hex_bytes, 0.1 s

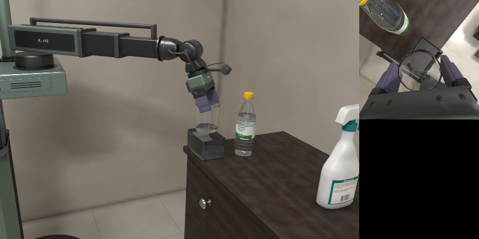R 105 329 1097, 36 92 -14, -37 0 -93, 79. Base. Camera 504, 1 33 94, 100 -3 0

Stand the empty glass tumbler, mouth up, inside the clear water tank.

7D880085F800800800430800800800
